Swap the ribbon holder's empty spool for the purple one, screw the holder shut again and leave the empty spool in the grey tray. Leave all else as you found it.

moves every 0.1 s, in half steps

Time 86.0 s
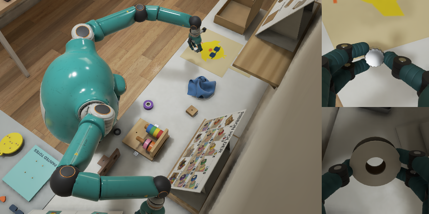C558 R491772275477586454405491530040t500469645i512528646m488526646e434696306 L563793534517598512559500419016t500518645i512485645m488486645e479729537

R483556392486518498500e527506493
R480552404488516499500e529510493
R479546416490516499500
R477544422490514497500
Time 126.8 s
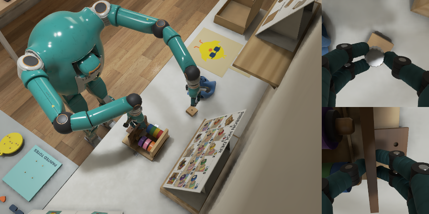C558 R477797404500600500416500555005t500483644i512506646m488506646e407739378 L555794438520598494469500405015t500518645i512485645m488486645e507730507

R503500500
hold
hold
R506504495502500506500
R512508490505500509500
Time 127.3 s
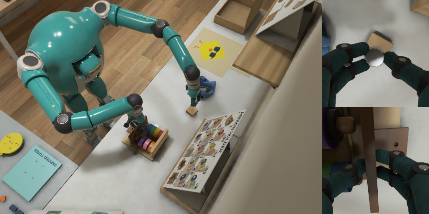C558 R478797404499600500416499555005t500483644i512506646m488506646e408739379 L554793438520598494469500405015t500518645i512485645m488486645e507730507

R517506489
R515502490501500502500
R514500491
R514500491
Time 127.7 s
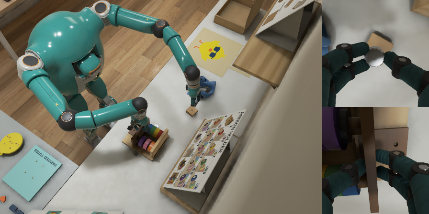C558 R481798402496600502416495555005t500483644i512506646m488506646e411740381 L555794438520598494469500405015t500518645i512485645m488486645e507730507

R515500490
R515500490
hold
Rt500533481i500472483m500473483
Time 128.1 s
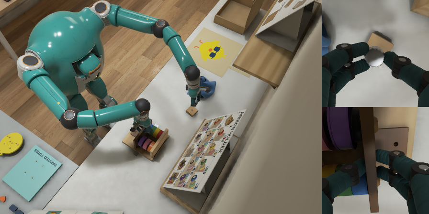C558 R484798400496600502416495555005t500483644i512506646m488506646e413739383 L555794438520598494469500405015t500518645i512485645m488486645e507730507

R500500500
hold
Rt500526487i500479488m500479488
Rt500509497i500492497m500492497
Rt500499500i500501500m500501500
Rt500498500i500502500m500502500
Rt500497500i500503500m500503500
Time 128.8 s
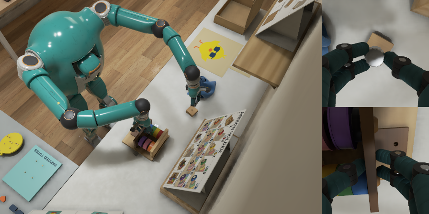C558 R484798400496600502416496555010t500481645i512508647m488508647e413739383 L555794438520598494469500405015t500518645i512485645m488486645e507730507

Rt500497500i500504500m500504500
Rt500487500i500519499m500519499
Ri500517500m500517500
Rt500493500
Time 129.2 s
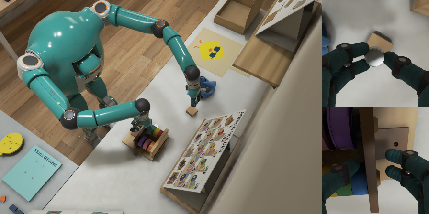C558 R484798400496600502416496555036t500470645i512523646m488523646e413739383 L555794438520598494469500405015t500518645i512485645m488486645e507730507

Rt500501500
L497500500
L477498498
R500496500 L455498496500502500500
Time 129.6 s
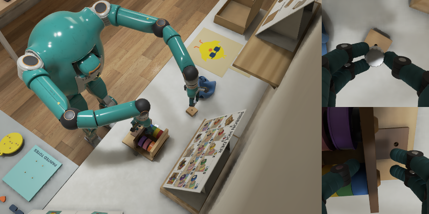C558 R484798400496600502416496555037t500472645i512526647m488526647e413740383 L551793437520598494469500405015t500518645i512485645m488486645e508729508

R500478500e502482499 L428498492500504500500
R497460497 L406498489500504500500
R482452484 L396496490500504500500
R462454469 L396498490500504503500
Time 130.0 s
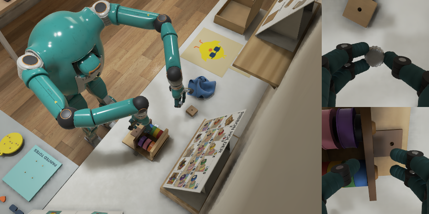C558 R481790398496600502416496555036t500472645i512526647m488526647e411735381 L531793435520598493466500406015t500518645i512484645m488486645e509726513

R442462452499500498500 L396498487500504503500
R428470438 L396496487501506502500
R423472434500500497500 L395496488501506502500
R421472435e415478456 L396496487
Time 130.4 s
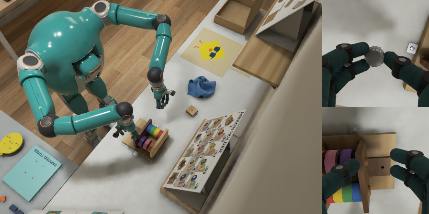C558 R466783385499600501416498555036t500472645i512526647m488526647e396732371 L508792432519598492462500407015t500518645i512484645m488486645e509725511

R422472437499500498500 L400500479500504500500
R426472439 L402502466
R441478450 L411506449501504502500
R458486465500500500500 L421512435
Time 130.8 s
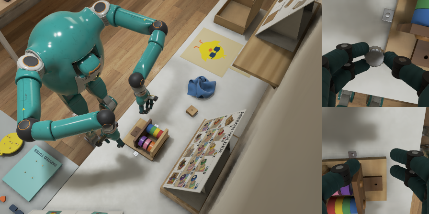C558 R451777373500600501416499555036t500472645i512526647m488526647e379728364 L487793424519598492460500408015t500518645i512484645m488486645e504725500

R479492481 L432518424e451510418
L441520419
R500500500 L454526422
L467534434
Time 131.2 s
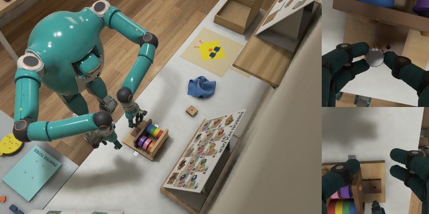C558 R449777371499600500416499555036t500472645i512526647m488526647e376727364 L475799407519598493460501408015t500518645i512484645m488486645e492729482

L483536460497500500500
L494534484
L500522497
hold
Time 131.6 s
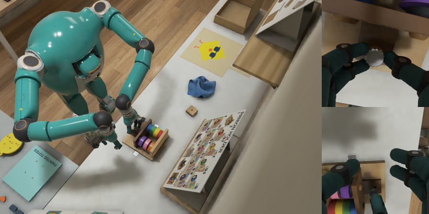C558 R450777371499600500416499555036t500472645i512526647m488526647e376727364 L474804403519598492460500408015t500518645i512484645m488486645e488733478

L500500500
hold
hold
L500506500502500506500
L499514498503500510500
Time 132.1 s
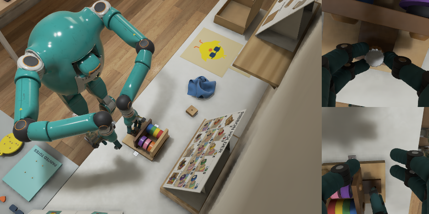C558 R450777371499600500416499555036t500472645i512526647m488526647e376727364 L474805403516598493460500408015t500518645i512484645m488486645e488734478

L499516498
L500516500501500502500
L500516500
L500516500
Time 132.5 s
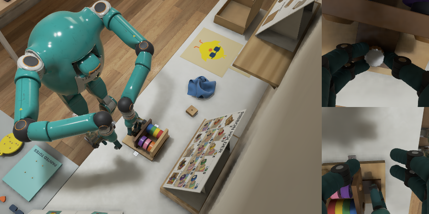C558 R450777371499600500416499555036t500472645i512526647m488526647e376727364 L474809403514599494460500408015t500518645i512484645m488486645e487736477

L500510500m500507498
hold
hold
L500502500500522500500
L500502500500544500500
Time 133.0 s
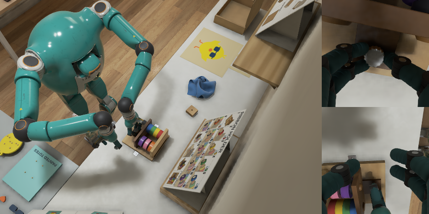C558 R450777371499600500416499555036t500472645i512526647m488526647e376727364 L474810403514599493454500411016t500517645i512484646m488486646e487737478

L500502503500550500500
L500502503500548500500t500490496i500509497m500506498
L501502502501530502500t500497499i500503499m500502500
Lt500501500i500499500m500499500
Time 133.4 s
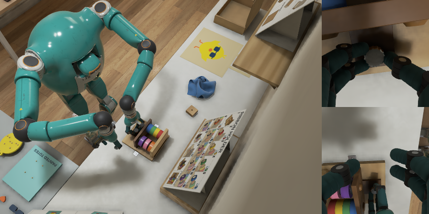C558 R450777371499600500416499555036t500472645i512526647m488526647e376727364 L474810403511599489429500430016t500518645i512484646m488486646e490737480

L501502502500500500500t500502500i500498500m500498500
L504500505500496497500t500503500i500497500m500496500
L506498511500492497500t500504500i500496500m500495500
L510496515501488494500t500512500i500487501m500486501
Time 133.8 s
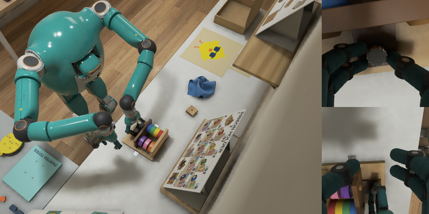C558 R450777371499600500416499555036t500472645i512526647m488526647e376727364 L474809404512599489431501428024t500523646i512481646m488483646e490736481

L514496520502484493500t500522499i500480501m500479501
L518494524502482493500t500531498i500474501m500473501
L519494526502480493500t500537495i500471500m500470500
L514494527501480492500t500532496i500472499m500472499
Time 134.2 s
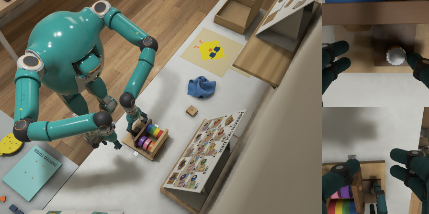C558 R450777371499600500416499555036t500472645i512526647m488526647e376727364 L478808409518598492441505419081t500554645i512456647m488457647e492734483

L496496537502486493500t500513500i500481499
L480500545t500500502
L490500547t500494503m500496500
L511500545
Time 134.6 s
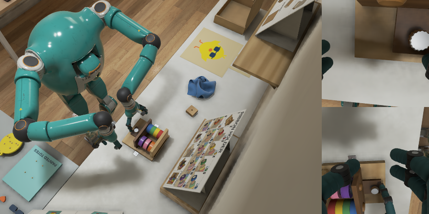C558 R449777371500600500416499555036t500472645i512526647m488526647e376727364 L476808418522597494446507416111t500566645i512438647m488438646e496733487

L525502537
L529502523
L527500498
L522500479
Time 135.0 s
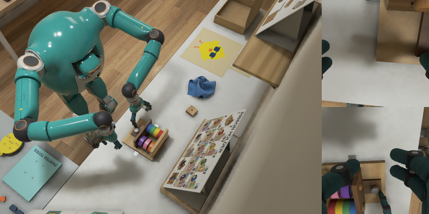C558 R450777371499600500416499555036t500472645i512526647m488526647e376727364 L482808423522597494446507416110t500564645i512437647m488437647e500732492

L517500473
L517500473
L510500468
L502500465t500507499
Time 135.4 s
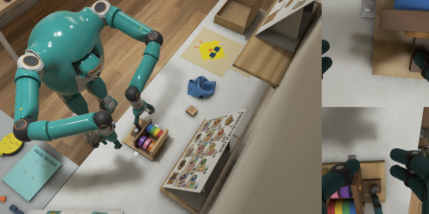C558 R450777372499600500416499555036t500472645i512526647m488526647e376727364 L486808418522597495446508416102t500556647i512437647m488437647e498733490

L489500465t500511498
L473502468t500514497
L455502477t500516497
L444502492t500517496
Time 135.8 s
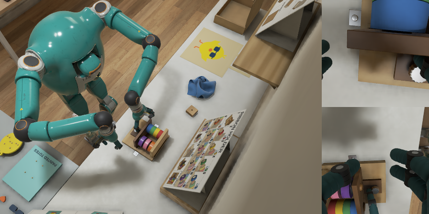C558 R450777371499600500416499555036t500472645i512526647m488526647e376727364 L485808412523597495448507415107t500562646i512437647m488437647e494734485

L441500517t500512497
L468496537t500500499
L496500545t500494501
L517502543t500493502
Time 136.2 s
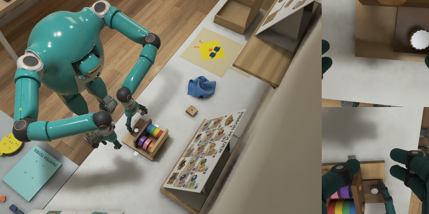C558 R449777371500600500416499555036t500472645i512526647m488526647e376727364 L477808418522597494446507416115t500569644i512437647m488437647e496733487

L532502523t500495502
L537502501
L531500485
L531498475
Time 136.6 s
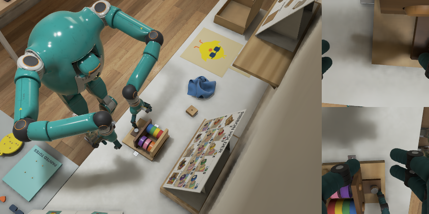C558 R449777371500600500416499555036t500472645i512526647m488526647e376727364 L483808421521598495445507417107t500561646i512437647m488437647e499733491

L523500465
L505502462t500507498
L488502463t500510497
L473502468t500513497
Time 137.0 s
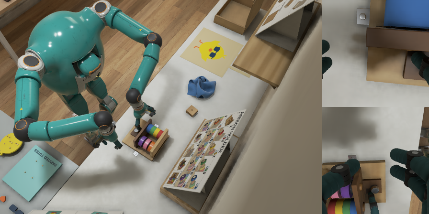C558 R450777371499600500416499555036t500472645i512526647m488526647e376727364 L487808415522597495447508416100t500554647i512437647m488437647e496734488

L457500479t500516496
L446500488t500517496
L451500497t500514496
Lt500503499
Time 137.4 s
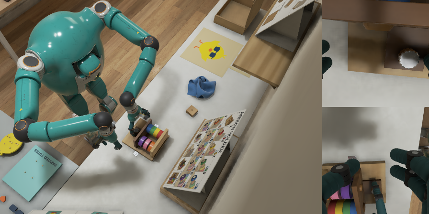C558 R449777371499600500416499555036t500472645i512526647m488526647e376727364 L479808412522597495447507415116t500570643i512437647m488437647e493734483

Lt500496502
Lt500493502
Lt500494502
hold
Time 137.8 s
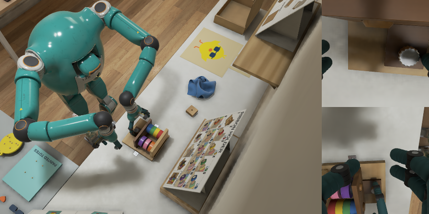C558 R450777371499600500416499555036t500472645i512526647m488526647e376727364 L479808412522597495446507416112t500566645i512437647m488437647e493734483

L492500509
L480502527
L485502541
L505500547
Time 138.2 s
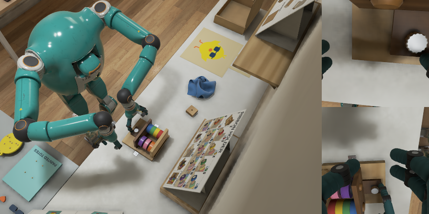C558 R450777371499600500416499555036t500472645i512526647m488526647e376727364 L476808417522597494446507416110t500565645i512437647m488437647e496733486

L525500537
L536502512
L535502489
L529500479
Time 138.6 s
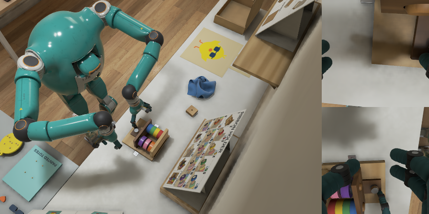C558 R450777371499600500416499555036t500472645i512526647m488526647e376727364 L482808421521598495445507417108t500562646i512437647m488437647e499733491

L527498470
L514500463t500506499
L498502463t500509498
L482502466t500512498
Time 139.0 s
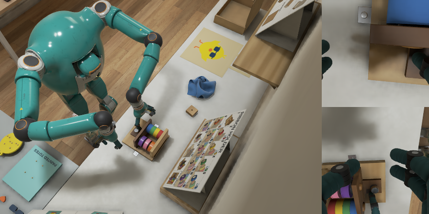C558 R450777371499600500416499555036t500472645i512526647m488526647e376727364 L487808416522597495447507416101t500555647i512437647m488437647e497734488

L464500472t500515497
L448500483t500517496
L440502503t500517496
L448500528t500509497
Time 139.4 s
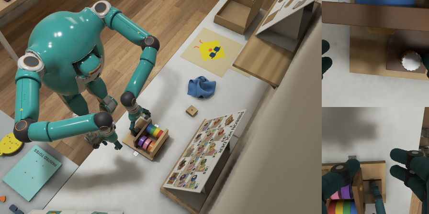C558 R450777371499600500416499555036t500472645i512526647m488526647e376727364 L479809412522597495447507415116t500570644i512437647m488437647e494734484

L480498542t500498501
L508500548t500493502e526486535
L525502534t500492502
L533500509
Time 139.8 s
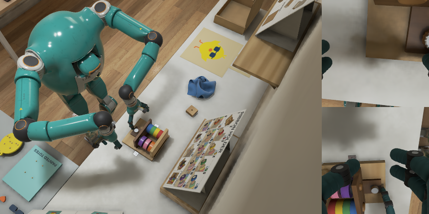C558 R450777371500600500416499555036t500472645i512526647m488526647e376727364 L479808421522597494446507416112t500566645i512437647m488437647e498732490

L534502490
L530500480
L530500470
L516502463
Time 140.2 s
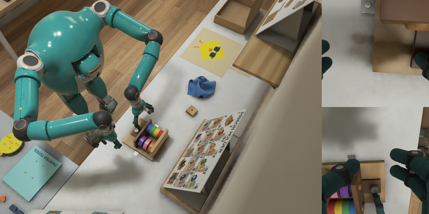C558 R450777372500600500416499555036t500472645i512526647m488526647e376727364 L485808419522597495445507417103t500557647i512437647m488437647e498733490

L498502463t500509499
L482500466t500512498
L464502472t500515497
L448502483t500516496
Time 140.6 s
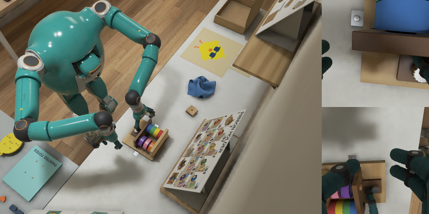C558 R450777371499600500416499555036t500472645i512526647m488526647e376727364 L486808413523597495448507415103t500557647i512437647m488437647e495733486

L440502503t500515496
L450498528t500507498
L480498542t500497501
L508502548t500493502
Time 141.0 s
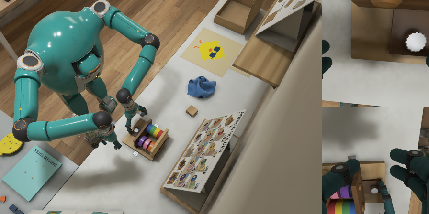C558 R449777371500600500416499555036t500472645i512526647m488526647e376727364 L476808417522597494446507416117t500571644i512437647m488437647e495733486

L526502535
L535500510
L534500490
L529500479t500499500
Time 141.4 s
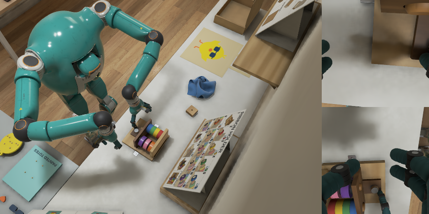C558 R449777371500600500416499555036t500472645i512526647m488526647e376727364 L482809421521598495445507417109t500563646i512437647m488437647e499733491

L529500469
L514502463t500505499
L498502463t500509498
L482502466t500512498
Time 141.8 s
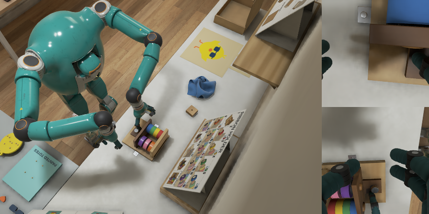C558 R450777371499600500416499555036t500472645i512526647m488526647e376727364 L487809416522597495447507416100t500554647i512437647m488437647e497733488

L466502474t500515497
L448502483t500516497
L447500492t500516496
Lt500509497
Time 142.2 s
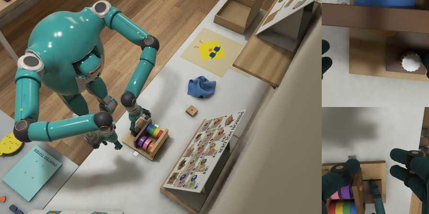C558 R450777371499600500416499555036t500472645i512526647m488526647e376727364 L480809412522597495447507415115t500569644i512437647m488437647e493734483

L494498499t500498500
L500502500t500494502
Lt500493502
L492500509
